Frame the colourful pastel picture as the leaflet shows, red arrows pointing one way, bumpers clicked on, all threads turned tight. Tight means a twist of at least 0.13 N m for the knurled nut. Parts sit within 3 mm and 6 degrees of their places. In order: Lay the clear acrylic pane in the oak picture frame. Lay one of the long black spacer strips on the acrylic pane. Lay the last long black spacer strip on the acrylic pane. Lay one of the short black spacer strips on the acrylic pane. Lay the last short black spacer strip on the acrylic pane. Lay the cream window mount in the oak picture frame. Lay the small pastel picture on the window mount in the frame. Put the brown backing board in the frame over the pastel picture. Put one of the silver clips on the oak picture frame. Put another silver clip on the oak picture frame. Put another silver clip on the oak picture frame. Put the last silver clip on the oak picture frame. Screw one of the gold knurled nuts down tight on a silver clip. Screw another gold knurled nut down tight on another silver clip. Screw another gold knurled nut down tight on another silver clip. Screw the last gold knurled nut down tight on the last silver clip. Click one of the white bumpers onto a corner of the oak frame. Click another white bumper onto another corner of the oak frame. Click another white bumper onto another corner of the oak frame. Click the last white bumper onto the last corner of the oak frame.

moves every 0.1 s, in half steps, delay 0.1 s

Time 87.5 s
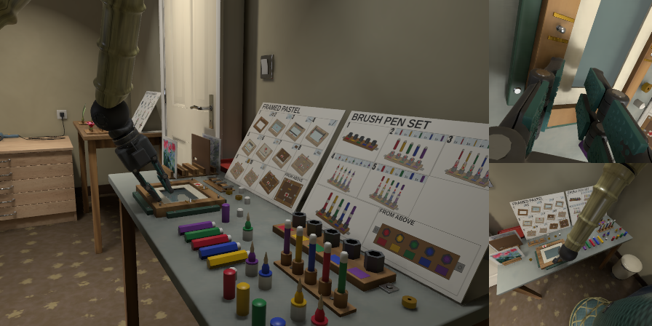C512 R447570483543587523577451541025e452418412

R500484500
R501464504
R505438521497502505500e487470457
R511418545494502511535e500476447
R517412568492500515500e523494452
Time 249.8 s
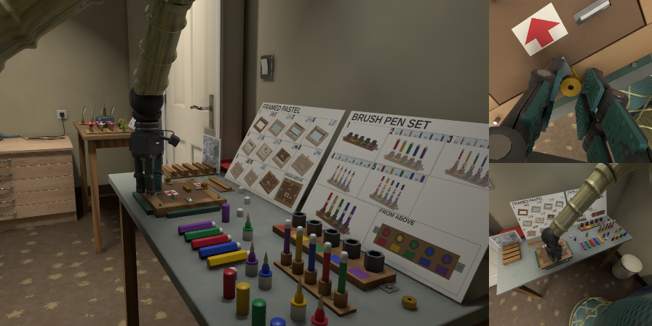C512 R438570492500600500487500401024e477438406

R500500500500392500500e544550483
R498500502500392500500e544552483
R500502500500392500500e537548488
R500500500500394500500e533544489
R498500500500396500500e529542489
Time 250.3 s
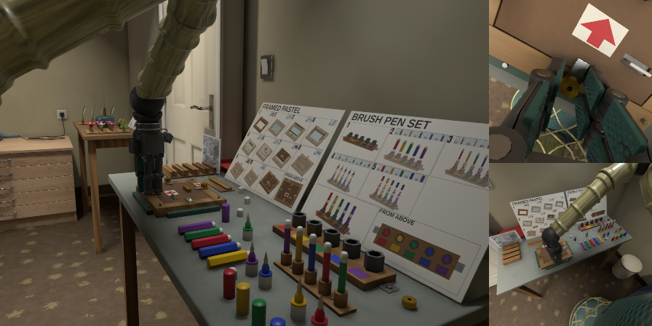C512 R438570492500600500579500438024e488451401

R500500500500396500500e527538490
R500500500500398500500e523536492
R500500502500398500500e521536493
R498500500500398500500e519536493
R498500500500396500500
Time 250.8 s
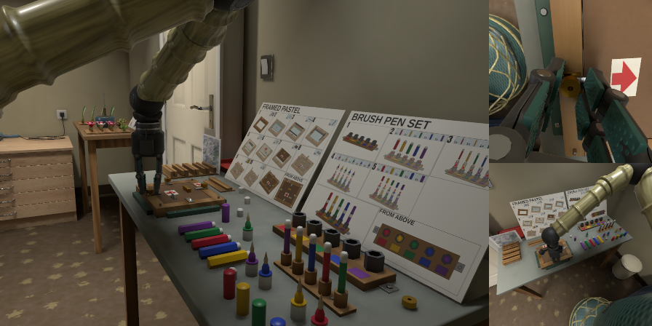C512 R438570492500600500595500532024e494462399

R500500500500396500500e517530493
R500500500500398500500e519536493
R500502500500398500500
R498502500500396500500e512528498
R498498500502398500500
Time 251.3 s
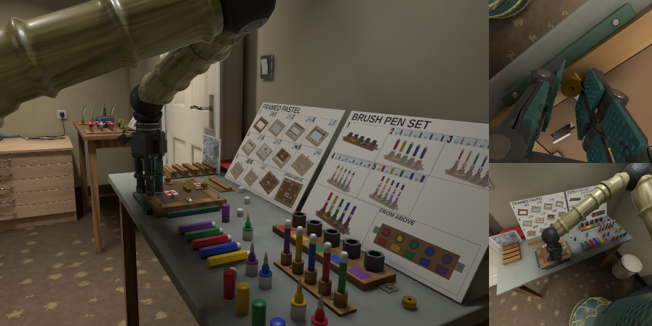C512 R438570492500600500524500597024e498470398

R500500500500398500500e513528494
R500500500500398500500
R500500500500396500500e510526496
R498500500500396500500
R500500500500400500500e508524499
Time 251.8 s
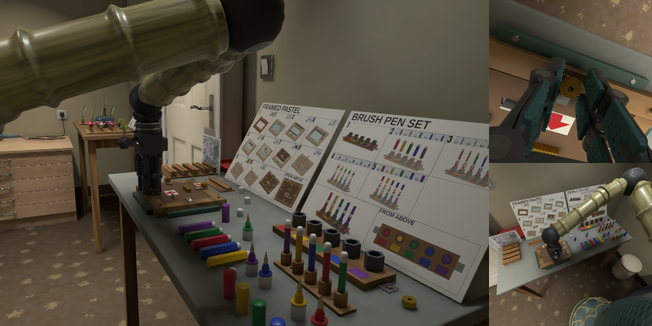C512 R438570492500600500433500574024e501476396

R500500500500402500500
R500500500500402500500e508522497
R500500500500408500476
R500500500500442500500
hold
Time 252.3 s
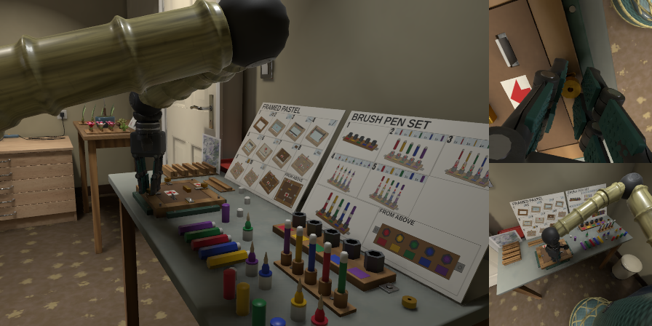C512 R438570492500600500400500502016e502481396

hold
R500500500500508500500e502506500
R500500500500544500500e500498500
R500500500500582500500e496486501
R500500500500598500500e494480501
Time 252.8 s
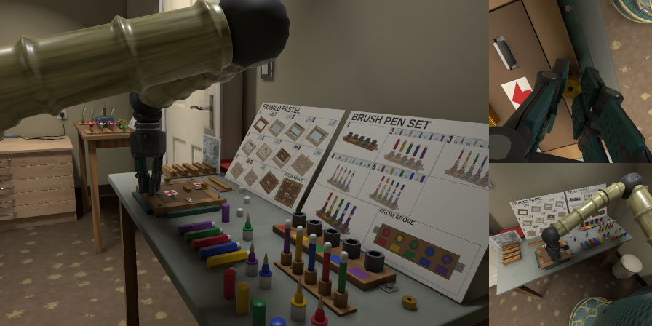C512 R438570492500600500406500533016e502480396

R500500500500600500500e492480503
R500500500500600500500
R500500500500600500500e490478504
R500500500500600500500e492482503
R500500500500600500500
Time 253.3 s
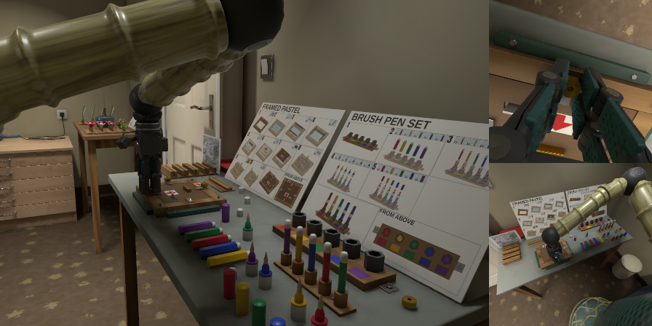C512 R438570492500600500473500596016e500474397

R500500500500600500500e489474506
R500500500500600500500e490480504
R500500500500600500500
R500500500500600500500e486472504
R500500500498600500500e487476506
